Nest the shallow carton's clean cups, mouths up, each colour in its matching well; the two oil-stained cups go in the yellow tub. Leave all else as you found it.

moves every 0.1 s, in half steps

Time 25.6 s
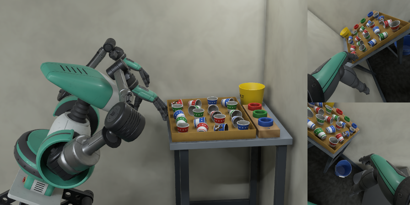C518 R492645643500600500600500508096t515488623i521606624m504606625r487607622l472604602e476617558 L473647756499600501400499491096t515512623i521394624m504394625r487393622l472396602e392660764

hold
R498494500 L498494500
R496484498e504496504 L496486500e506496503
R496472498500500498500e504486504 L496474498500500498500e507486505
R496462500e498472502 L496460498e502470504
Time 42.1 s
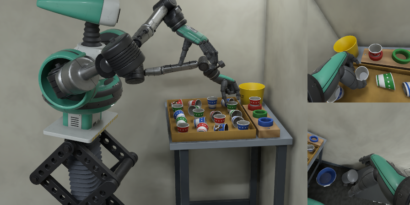C518 R536590620500600500596500472096t515488623i521606624m504606625r487607622l472604602e479565552 L587670757520594471418500443040t515491624i515416626m506457574r490460566l478461559e472633763

L498524500t500498500i500502500
L498530500t500492500i500508500
L500524500t500499500i500501500
Lt500494500i500505500m500500499r500500499l501500499
L500504500t500499500m500500501r500500501l501500500
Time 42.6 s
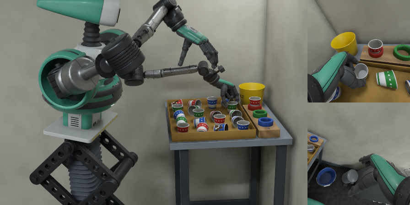C518 R536590620500600500596500472096t515488623i521606624m504606625r487607622l472604602e479565552 L586675757520594471418500443034t515487624i515420626m506457574r490460566l479461559e471635761

Lt500497500i500505500r500500501
Lt501496500i500504500m500500501r500500501
L500498500
Lt500499500
Lt500496499i501507499m500500498r500500498l500500499
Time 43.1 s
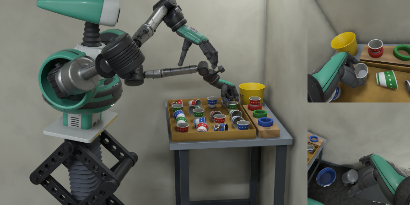C518 R536590620500600500596500472096t515488623i521606624m504606625r487607622l472604602e479565552 L586675757520594471418500443029t515484625i515424626m506457574r490460566l479461559e471635761

Lm500500497r500500497l500500497
L503492492t500494499i500507499m500500497
L510478477m500500497r500500497l500500497
L518464460m500500497r500500497
L525456447m500500497l500499498
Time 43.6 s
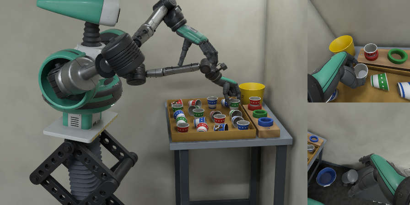C518 R536590620500600500596500472096t515488623i521606624m504606625r487607622l472604602e479565552 L589670751520594471418500443027t515484624i515427625m506457569r490460561l479461555e474634761

L532452438m500500497r500499498
L537454432
L545458431
L553466432498500498500t500493499i501506499m500499499r500499499l500500499
L558476436
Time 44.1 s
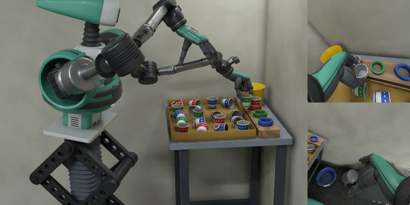C518 R536590620500600500596500472096t515488623i521606624m504606625r487607622l472604602e479565552 L601660733521593471418500443026t515483624i515427625m506456566r490459560l478460554e488632757

L556486440
L551494448
L544500459
L531500473
L515500486
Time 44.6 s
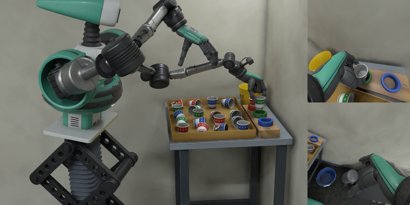C518 R536590620500600500596500472096t515488623i521606624m504606625r487607622l472604602e479565552 L612659722521593471418500443025t515482624i515428625m506456566r490458559l478460554e501634746

hold
hold
hold
hold
L500508498
L498520498
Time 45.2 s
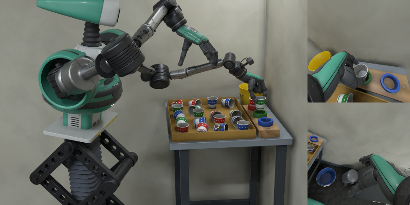C518 R536590620500600500596500472096t515488623i521606624m504606625r487607622l472604602e479565552 L612660722521593471418500443025t515481624i515428625m506456566r490458559l478460554e501634745

L498530498
L500532500t500497500i501504500
L500530500t500499500i500501500
L500522500t500501500i500499500
L500510500t500501500i500498500
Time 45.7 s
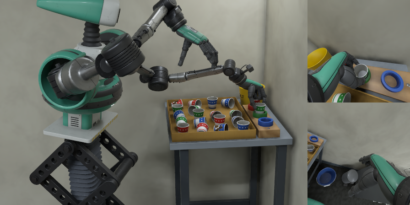C518 R536590620500600500596500472096t515488623i521606624m504606625r487607622l472604602e479565552 L612667722521593471418500443026t515482624i515427625m506456566r490458559l478460554e500637744

Lt500502500i500498500
Lt500503500i500498500
Lt500506500i500493500m500500501r500500501l500500501
Lt500508500i500491500m500501504r500501503l501501502
Lt500505500i500492500m500500505r500502503l501501504
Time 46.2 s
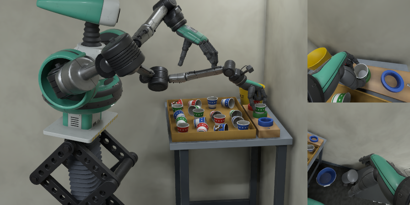C518 R536590620500600500596500472096t515488623i521606624m504606625r487607622l472604602e479565552 L612668722521593471418500443035t515488624i515420625m506456568r490459561l478460555e500637744

Lm500500505r500502503l501501504
L498494500504502500500m500500504r500501503l500500503
L494482501512504499500l500500502
L488470497522506498500
L479468492532508499500m500500501r500499501
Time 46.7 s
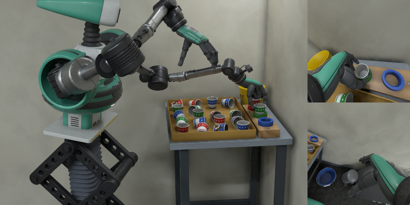C518 R536590620500600500596500472096t515488623i521606624m504606625r487607622l472604602e479565552 L611665722521595478417506445040t515491624i515416625m506456574r490461565l479461559e500636746

L466476485536510498500r500499501
L458488480538512498500
L449500475538512498500e482492524
L445508472538510498500e482494520
L443518470538510498500e483500514
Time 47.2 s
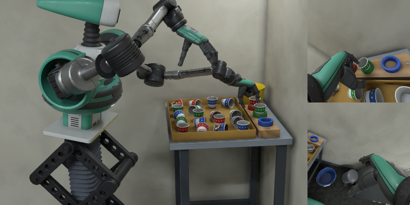C518 R536590620500600500596500472096t515488623i521606624m504606625r487607622l472604602e479566552 L599662718523597509412525459040t515491624i515416625m506456574r490460566l479461559e496634751

L445524470538510498500e485504508
L447530469536510498500
L451532471532510499500
L457532474528508499500
L465528477524506500500
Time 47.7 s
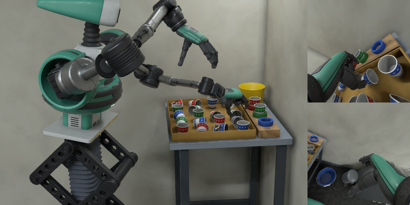C518 R536590620500600500596500472096t515488623i521606624m504606625r487607622l472604602e479566552 L585670711528588538410538478040t515491624i515416625m506456574r490460566l479461559e492637751

L476520484518504500500
L487510491
hold
hold
hold
hold
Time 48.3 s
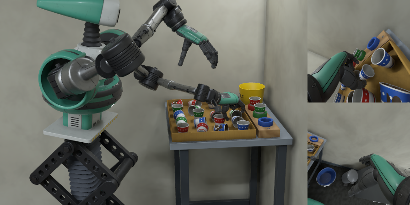C518 R536590620500600500596500472096t515488623i521606624m504606625r487607622l472604602e479566552 L583672710528586542410539481040t515491624i515416625m506456574r490460566l479461559e492637751

L506510501
L510522503
L512530503
L512530503t500497501i500503500
L510526501t500491501i500508500
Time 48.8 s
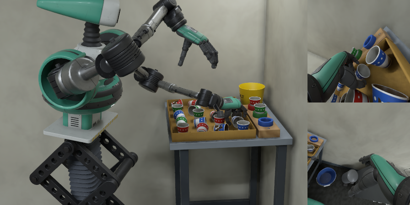C518 R536590620500600500596500472096t515488623i521606624m504606625r487607622l472604602e479566552 L585678710528586542410538481037t515489624i515417625m506456574r490460566l479461559e492639749

L508516501t500498500i500502500
L504508502t500495500i500505500m500500498r500500498l500500498
Lt500499500i500504500m500500501r500500501l500500501
Lt500497500i500505500m500500501r500500501l500500501
Lt501496500i500503500m500500501
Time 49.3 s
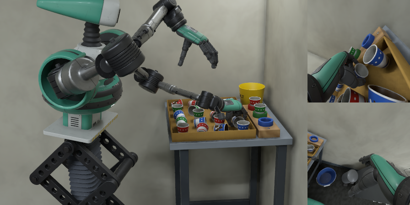C518 R536590620500600500596500472096t515488623i521606624m504606625r487607622l472604602e479566552 L586680710528586542410539481029t515484625i515424625m506456575r490460566l479461560e492640748

Lt500498500
Lt500495499i500506499m500500497r500500498l500500498
L500498500r500500497l501500497
L500490498492500497500t500494499i500507499m500500497
L502482498481498494500m500500497r500500497l501499497
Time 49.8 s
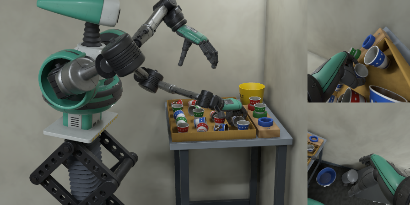C518 R536590620500600500596500472096t515488623i521606624m504606625r487607622l472604602e479566552 L586679710529587539410539480027t515483624i515426625m506456571r490460563l479461557e492640749

L506476497473494491500m500500497r500500497
L508472497469494489500m500500497l500500498
L510468495465494490500m500500497r499499498l500500498e493488515
L514466495463492490500e495488515
L517464494463492488500
